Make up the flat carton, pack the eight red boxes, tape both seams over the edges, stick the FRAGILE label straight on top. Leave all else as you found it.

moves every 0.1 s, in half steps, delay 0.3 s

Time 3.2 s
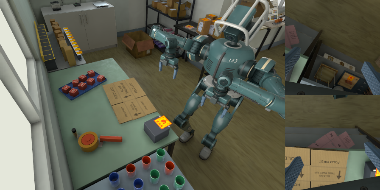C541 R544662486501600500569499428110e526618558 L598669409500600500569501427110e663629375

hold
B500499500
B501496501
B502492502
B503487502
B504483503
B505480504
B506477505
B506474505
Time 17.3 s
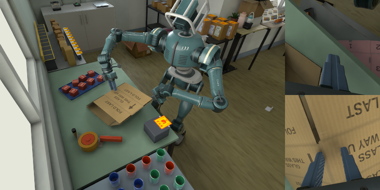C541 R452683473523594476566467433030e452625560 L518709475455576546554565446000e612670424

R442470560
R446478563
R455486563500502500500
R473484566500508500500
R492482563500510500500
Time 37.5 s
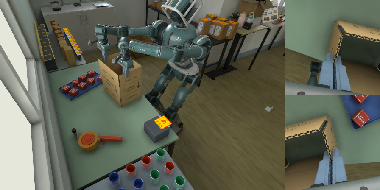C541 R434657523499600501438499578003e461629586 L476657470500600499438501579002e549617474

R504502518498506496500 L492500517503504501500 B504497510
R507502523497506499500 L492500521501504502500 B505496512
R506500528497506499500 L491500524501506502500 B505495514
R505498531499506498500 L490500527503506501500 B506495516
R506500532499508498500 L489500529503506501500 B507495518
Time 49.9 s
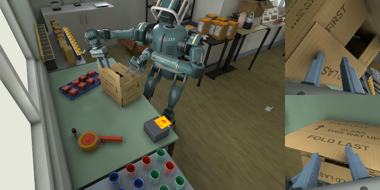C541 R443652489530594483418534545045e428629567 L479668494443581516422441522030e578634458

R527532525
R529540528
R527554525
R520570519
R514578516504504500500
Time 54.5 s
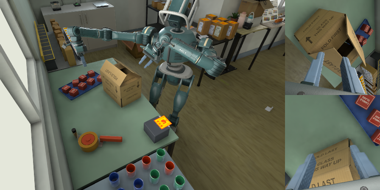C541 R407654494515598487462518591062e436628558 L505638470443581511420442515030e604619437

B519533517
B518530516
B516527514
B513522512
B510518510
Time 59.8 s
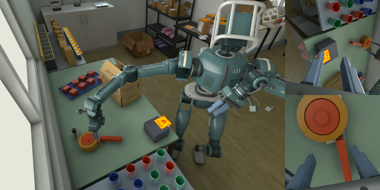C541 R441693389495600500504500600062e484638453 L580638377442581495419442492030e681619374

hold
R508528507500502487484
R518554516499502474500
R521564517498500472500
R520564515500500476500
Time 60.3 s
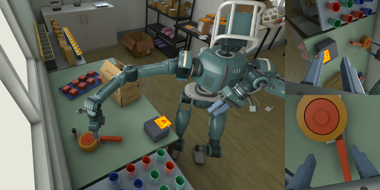C541 R442694390496600500504501600062e484638453 L580638377442581495419442492030e681619374

R518568509499500485500
R512568503499500494500
R509554500
R506532499
R504514500
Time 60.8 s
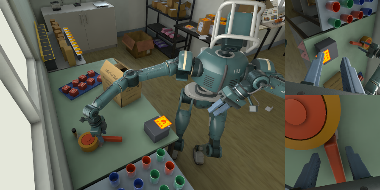C541 R447712393517599499505500600046e485645451 L580638377442581495419442492030e681619374

hold
R498500501
R498500501500500500460
R500500500500500500460
R500500500500500500460
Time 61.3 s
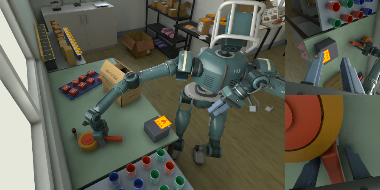C541 R448718394517599499505500600046e486648450 L580638377442581495419442492030e681619374

R500500500500500500465
hold
hold
hold
hold
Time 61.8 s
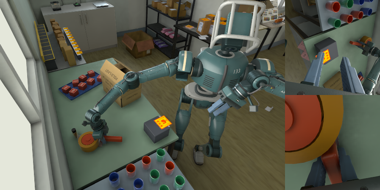C541 R448718394517599499505500600022e486648450 L580638377442581495419442492030e681619374

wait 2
R499456494500504500500
R499412487503508501500
R496392478504518505500
R495396467508526507500e506456471
R497402460508530507500
R500402458503532507500
R505408460500534509500
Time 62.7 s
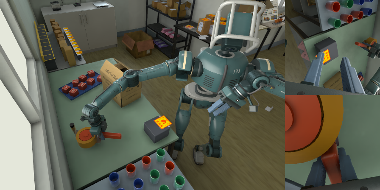C541 R448701390516599501515497599022e486641447 L580638377442581495419442492030e681619374

R510410460497534508500
R515414457494532507500
R516420459491532509500
R520426462486532509500
R522428463484532508500
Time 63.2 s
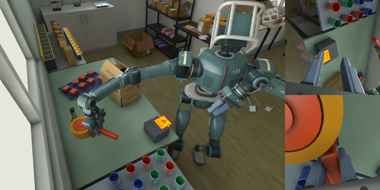C541 R449678380511599499543496590022e489633439 L580638377442581495419442492030e681619374

R525434464483528506500
R525436464481528507500
R527442468478528506500e491486519
R529444469476526505500e490488522
R529446469476524505500e493492519
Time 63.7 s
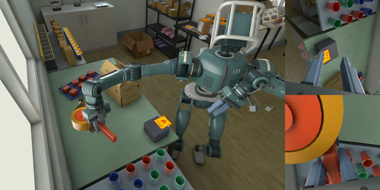C541 R455658369503599484568510573022e489627440 L580638377442581495419442492030e681619374

R526450470478522504500
R518468483486514502500
R506488495
hold
hold
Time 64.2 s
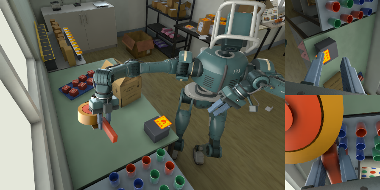C541 R463643360492592462583527548022e487625446 L580638377442581495419442492030e681619374

R501498502504500503500 B500500499
B499498493
B497495481
B494491467
B492488455
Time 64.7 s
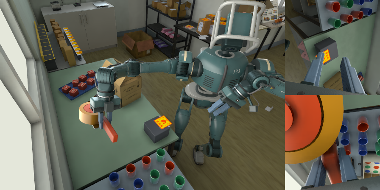C541 R463643360492592461584527547022e487625446 L580638377442581495419442492030e681619374

B490486445
B489484436
B488482430
B487481427
B487481426
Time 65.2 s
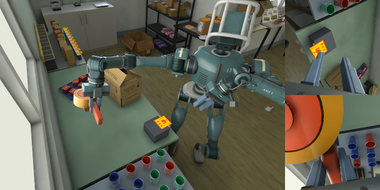C541 R442643392486592464590527533022e479625477 L560638390442581505419442505030e656619370

B487482428
B488483434
B489485440
B491487450
B493490461
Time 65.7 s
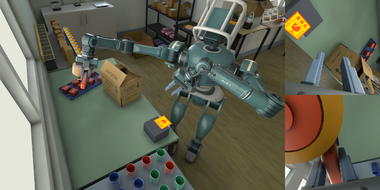C541 R420643447477592468596527510022e476625515 L534638416445581519423442526030e625619372

B496493473
B498497486
B500498493
B500496487
R501498502503500501500 B500492474
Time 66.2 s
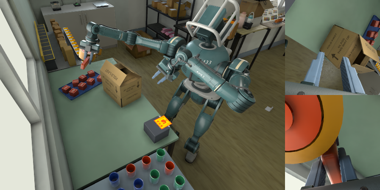C541 R413643488472592473596527492022e481625546 L520638437449581528429442539030e602619378

B500488461
B500485449
B500482440
R501496502 B500480433
B500478428
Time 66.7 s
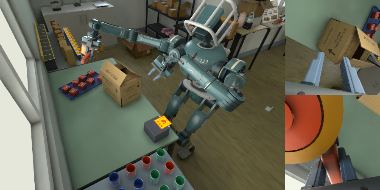C541 R411643506470592476595527485022e483625558 L513638447451581532432442544030e591619381

B500478427
B500478427
B500479429
B500480434
B500482442
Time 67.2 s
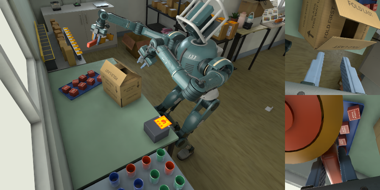C541 R414643570464592485587527459022e500625603 L495638484463581545447442562030e547619401

B500485452
B500489463
B500493475
B500497488
hold
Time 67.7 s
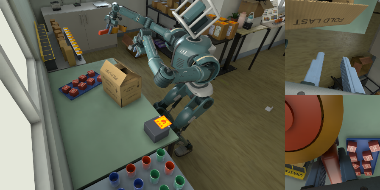C541 R429643618461592493576527440022e518625629 L489638516474581552462442572030e523619422

hold
hold
hold
R503490479498512510500 L497500493503490492540
R503484454494524520500 L492502484506480484540
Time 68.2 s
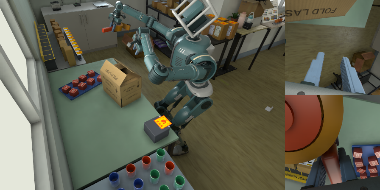C541 R432643624461592495574527438022e521625631 L489638520475581553465442573030e521619424

R503478446492524526500 L492500479507476481540
R502476444490520527500 L491500480508478483540
R500474443489518529500 L489498481508478483539
R497472442488516530500 L488496479507476481500
R497470442488512530500 L487494477507476481500
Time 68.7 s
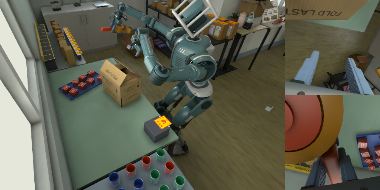C541 R432640616449586496560533427022e525627635 L488638518477582553451443566053e522620423

R497468442486510531500 L487494477507478481500
R496466440485506534500 L487494477508478483500
R494466441485504534500 L485494478508476483500
R494466441484502532500 L484492476507476481500
R495464438484498532500e504502503 L484492476507478481500
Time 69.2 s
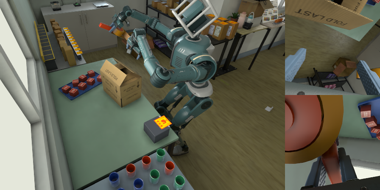C541 R432633600426567495538536415022e529630638 L484637512479582554429449549092e523621419

R495466438484496532500 L484492476508478483500
R496466440483494530500 L484492476508476483500
R494466436483490530500 L483494477507476481500e510492489
R495466438483488530500 L483494477508478483500e507492492
R495466438482486528500 L485494478508478483500
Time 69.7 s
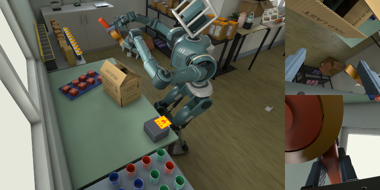C541 R430624584409539487527531409022e530631639 L480635506481581556413460528092e525621416

R495468438484484527500 L486496480507476481500
R496470435483482526500 L487498482507476481500
R496474435482478524500e481514487 L488502484508478483500
R497476437484474523500 L491504486508478483500
R498482439487472519500 L492506488508476483500
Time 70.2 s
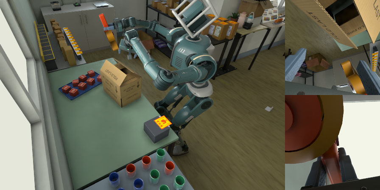C541 R429615566405509471530522407022e526635637 L476634500482580557403475504092e527620414

R497492446489470514500 L494510492508476483500
R499506450492468511500 L496516495508478483500
R499536465496472506500 L499530498505482487500
R500556480499480503500 L500542500505488491500
R499540494500490500500 L502530499502494495500
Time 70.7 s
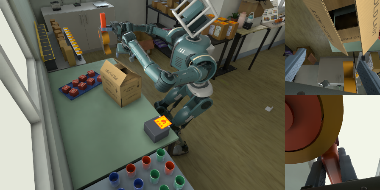C541 R428610548417484446552514416022e520642631 L473636496482578560402493479092e528622412

R501512497
L502500499
hold
R500498496 L500506496
R497496470501498502500 L495536471501498502500e518516476
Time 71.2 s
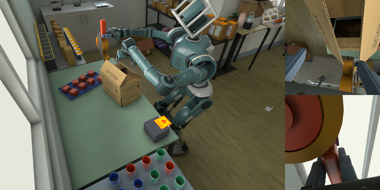C541 R428619544425482436562514423022e520647631 L473642496482578560404500471092e529626410

R496494449499496503500 L491572449503496501500e531536459
R498502459 L495590460
R503516483 L501590488
R507534497 L504576503
R507550492 L504564503
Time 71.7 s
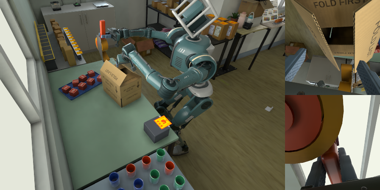C541 R427618538426481435563514424022e516648627 L472650490480577560405500470092e532629406

R508556485 L503554501
R512552483 L502542499
R508530489 L502528499
hold
hold
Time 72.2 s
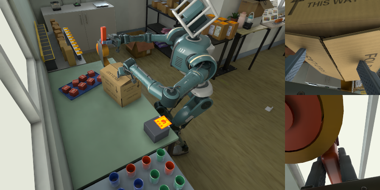C541 R429629535426481435563514424022e517658625 L473668489480577561405499470091e535639403

hold
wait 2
R499500498
R498500496
hold
hold
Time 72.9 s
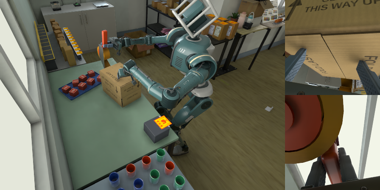C541 R430633533426481435563514424022e518662624 L473670489480576561405499470091e535640403

hold
R508502479500496500500
R516506459500492500500
R522504457e490502487
R521502466e494504492
R517500479500498500500e497506495
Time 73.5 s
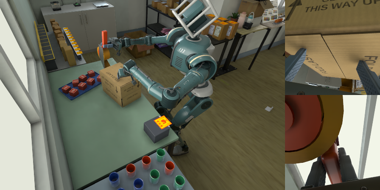C541 R431633531427481434564514425022e517663623 L473670489480576561405499470091e535640403

hold
hold
R502484495
R500472496
R502464495 L498514501
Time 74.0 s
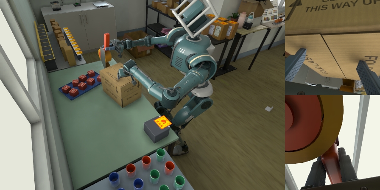C541 R435634525429481432565518426022e516664621 L473670488480577561405499470091e535640403

R502466495
R504464494
R507466490496498495500
R521472475504498503500
R539480455512498512500
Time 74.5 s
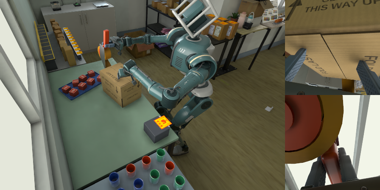C541 R434628525429482432565518426022e514658622 L473670488480577561405499470091e535640403

R548490442516498515500
R549500440518498516500
R552504436513498509500
R547510440507500506500e478502473
R528508465504500505500e488502484 Le496496502
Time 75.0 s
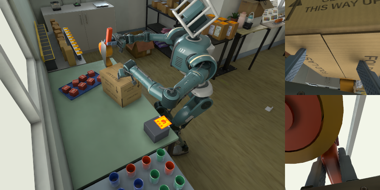C541 R443621516431482430562536430022e510652619 L473670488480577561405499470091e535640403

Re497504495
hold
hold
L493492494497496499500
L484474485496492497500
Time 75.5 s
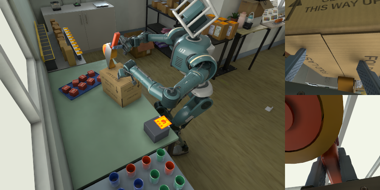C541 R452622507432482428560543433022e507653615 L473670488480577561405499470091e535639403

L455472461
L427486439500498500500
L413498428
L420510434
L449532458e487510515
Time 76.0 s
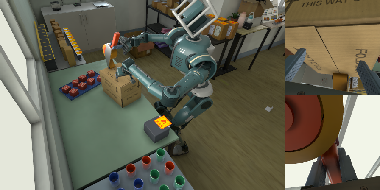C541 R451622506432482428560543433022e507653615 L469666484479578559406500467092e535637403

L479548483e499512503
L494536496e502514499
L499528498e500512500
Le500508500
hold
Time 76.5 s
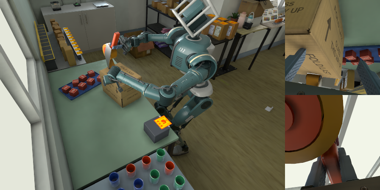C541 R451622506432482428560543433022e508652615 L453670470479577561406500467092e531639407

hold
R516510473503498501500
R536514445507498506500
R552516427510498507500
R559516424510500507500
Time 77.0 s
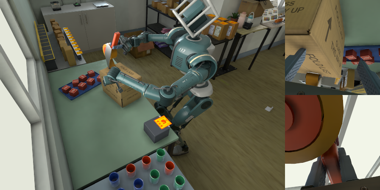C541 R452622507432482428560543433022e508652615 L453670470479576562406502466092e531640407

R565516421510500507500e468510431
R566518420510500507500e470508426
R565518421510498507500e474508422
R565518421507498506500e478508415
R562520425507500506500e482508414
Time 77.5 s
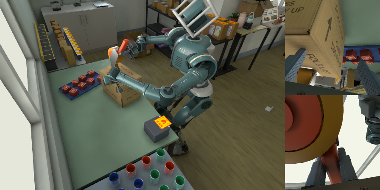C541 R466624489434484426556555438022e500654601 L453670470479576562406502466092e531641407

R561520427507500506500e487504411
R556520432506500504500
R554520435506498504500
R549520440505498502500
R545518446504500500500
